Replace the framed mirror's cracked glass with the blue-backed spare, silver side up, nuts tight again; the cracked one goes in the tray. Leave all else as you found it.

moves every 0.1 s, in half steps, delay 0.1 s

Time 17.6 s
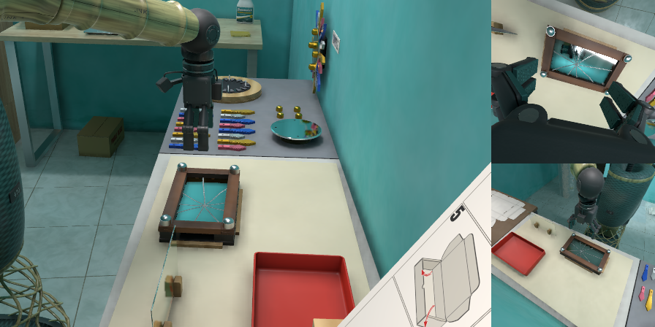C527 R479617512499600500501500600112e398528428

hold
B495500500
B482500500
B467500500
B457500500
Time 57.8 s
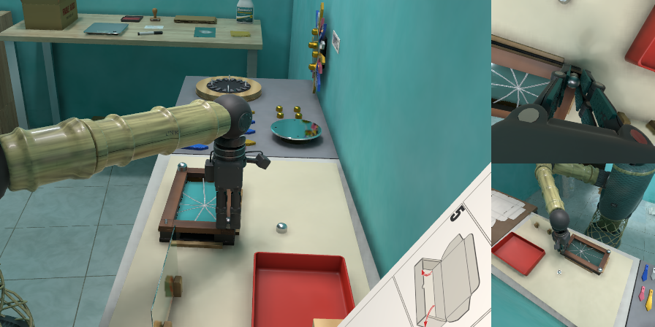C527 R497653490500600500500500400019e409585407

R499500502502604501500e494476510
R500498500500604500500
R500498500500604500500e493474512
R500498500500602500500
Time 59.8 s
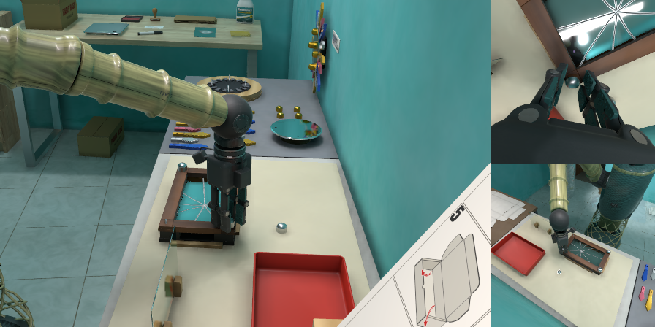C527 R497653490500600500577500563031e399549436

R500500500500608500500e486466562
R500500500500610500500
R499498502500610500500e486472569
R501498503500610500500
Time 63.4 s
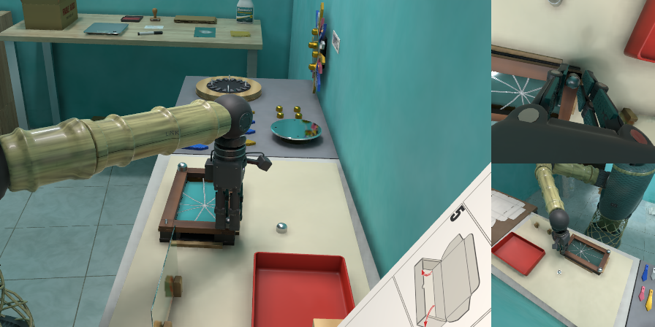C527 R497653490500600500489500401027e409585407

R498498503500604500500e493472512
R500498500500604500500
R500500500500606500500e494474513
R499498502500606500500
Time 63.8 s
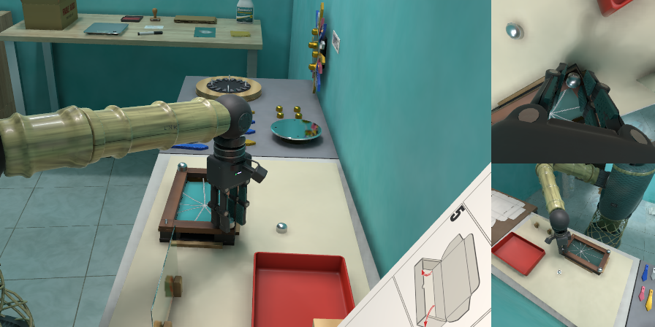C527 R497653490500600500420500440031e408579410

R499498502500604500500e492470516
R500498500500602500500
R500500500500604500500e491470518
R499498502500606500500
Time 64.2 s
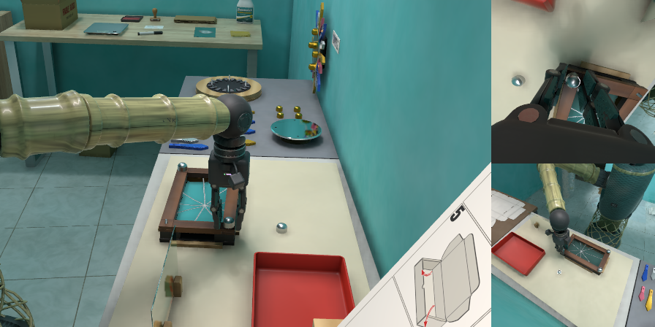C527 R497653490500600500401500516031e406572414

R499500502500602500500e489468522
R500498500500606500500
R500500500500606500500e489464526
R500498500501608498500
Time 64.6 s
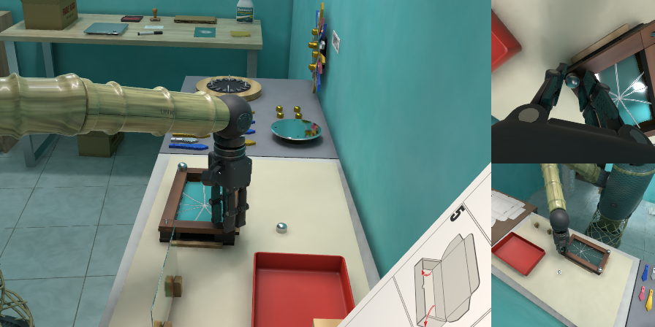C527 R497653490500600500443500582031e404565419

R499498502501608498500e486462534
R499498502502610501500
R499498502502610501500e488462542
R500498500500608500500
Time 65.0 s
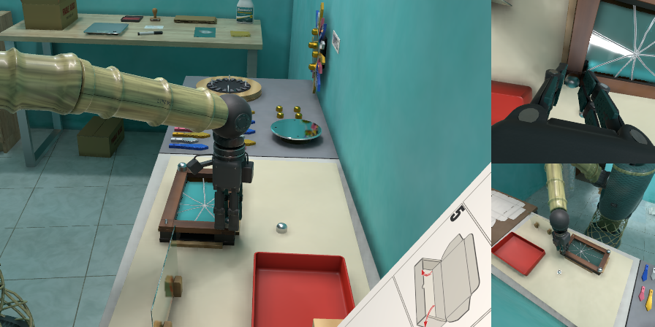C527 R497653490500600500523500597031e401556427

R500498500500608500500e487462548
R499500502500608500500
R500500500500610500500e486464557
R499498502500610500500
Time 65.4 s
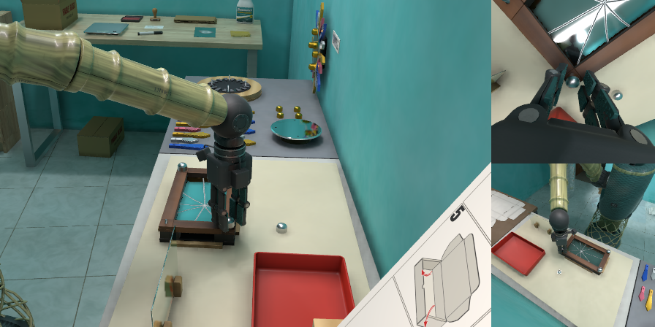C527 R497653490500600500588500548031e399548438

R499498502500608500500e488470563
R500498500500610500500
R500500500500608500500
R500498500500588500500e489480557
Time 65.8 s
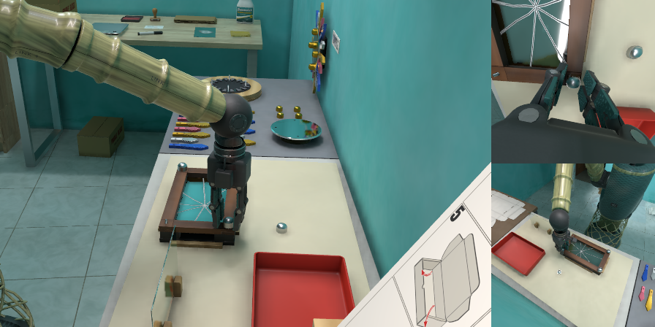C527 R497653490500600500594500467031e396541452

R499498502500544500500
hold
hold
hold
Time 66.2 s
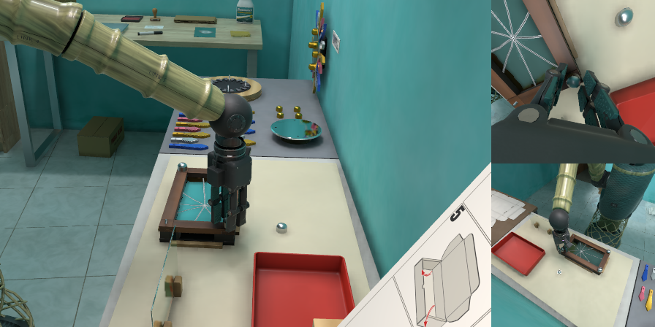C527 R497653490500600500573500432031e395538459

hold
R500500500500454500484
R500500500500408500500e511520436
R501500498500392500500
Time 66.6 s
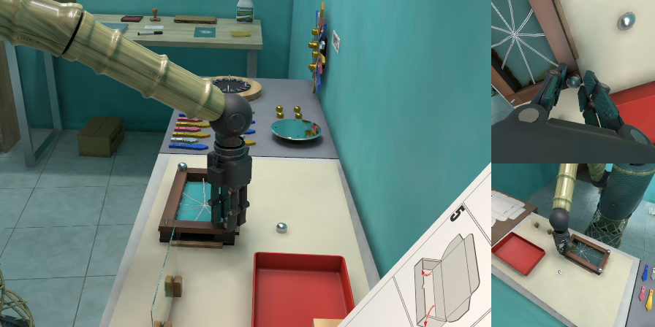C527 R497653491500600500583500444031e395539457

R499502502500390500500e513532428
R501500503500390500500
R499500502500390500500e514538434
R501500503500390500500
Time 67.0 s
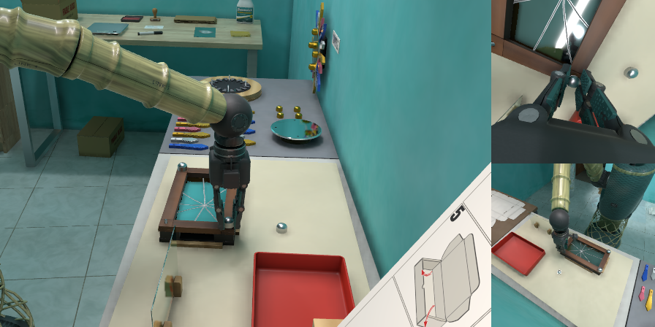C527 R497653490500600499597500523020e398545442

R501502503502390501500e516542439
R501502503502392501500
R499502502502390501500e515542448
R499502502500388500500
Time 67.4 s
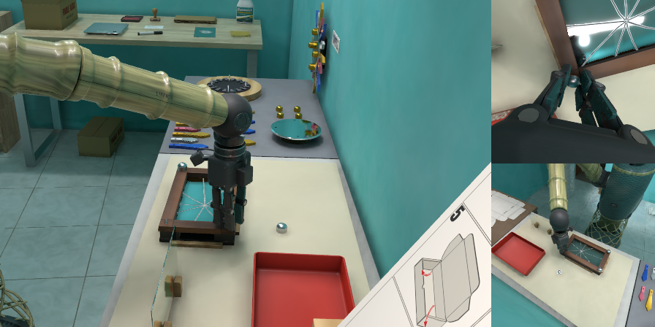C527 R497653490500600499549501587020e401553430

R499502502500390500500e513544456
R499502502500390500500
R499502502502390501500e513542463
R499502502500392500500
